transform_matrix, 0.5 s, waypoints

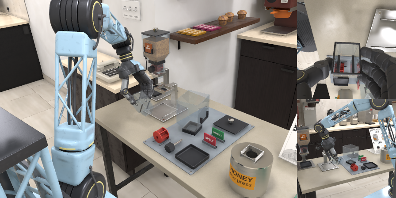R 566 197 146, -4 -34 -94, 99 -16 1, 50, tips 0 -38 175, 30 36 178, 0 36 178, -30 36 178. Base. Camera -205 -549 697, 66 59 -47, 64 -77 -6
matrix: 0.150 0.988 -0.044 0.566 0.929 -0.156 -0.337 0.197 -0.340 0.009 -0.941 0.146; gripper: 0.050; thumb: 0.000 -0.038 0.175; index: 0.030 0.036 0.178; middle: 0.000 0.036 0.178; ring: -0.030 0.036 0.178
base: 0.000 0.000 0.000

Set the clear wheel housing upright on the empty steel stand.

matrix: 0.151 0.987 0.049 0.635 0.963 -0.158 0.220 0.179 0.225 0.014 -0.974 0.225; gripper: 0.036; thumb: 0.000 -0.019 0.170; index: 0.030 0.025 0.176; middle: 0.000 0.026 0.176; ring: -0.030 0.024 0.176
